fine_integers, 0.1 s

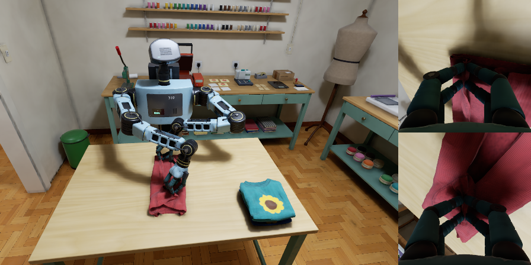R 534 19 40, 19 -37 -91, -47 78 -41, 0, tips 18 -8 129, 19 6 128, -19 8 129, -19 -8 129. L 269 -32 26, 3 -44 -90, 1 90 -44, 0, tips 19 10 128, 19 -6 129, -19 -9 129, -19 7 129. Base. Camera 1242 20 788, -84 14 -53, 14 99 4
53440,1907,3974,-7962,28819,-6358,0,1801,-801,12853,1857,622,12825,-1857,820,12901,-1857,-786,12877,26907,-3181,2586,-34,30281,-6998,0,1882,960,12847,1857,-635,12863,-1857,-863,12948,-1857,699,12878,0,0,0

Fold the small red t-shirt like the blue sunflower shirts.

53447,2065,3805,-7964,28821,-6362,0,1843,1300,11614,1857,-2458,10530,-1857,-2476,10499,-1857,2486,10484,26911,-3151,2539,-34,30278,-7003,0,1877,-1215,11569,1857,2572,10458,-1857,2552,10434,-1857,-2566,10487,26,18,0
